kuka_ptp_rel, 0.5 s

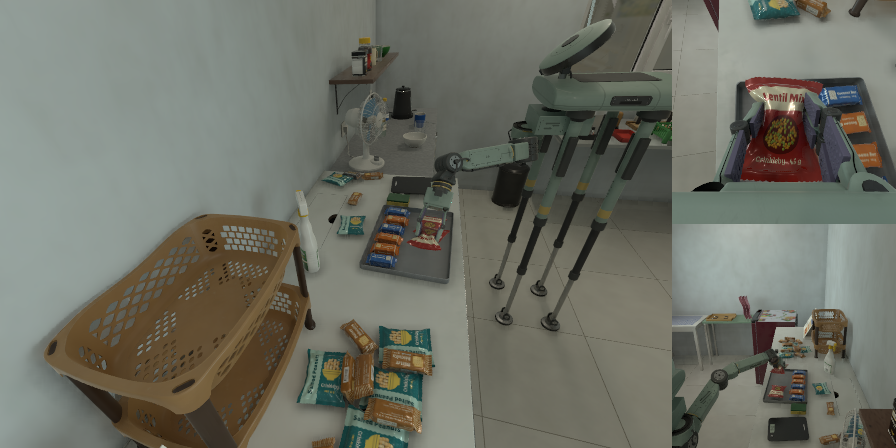R joints -80 110 105 47 98 60 -55, 636 733 1011, 18 69 -70, 98 -17 9, 50. Torso joints 617. Base. Camera 669 1585 1627, 26 -79 -56, -96 -26 -7

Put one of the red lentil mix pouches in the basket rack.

PTP_REL {A1 -0.83, A2 -5.54, A3 -13.13, A4 -0.01, A5 12.19, A6 5.45, A7 1.50}
GRIP(49.6)
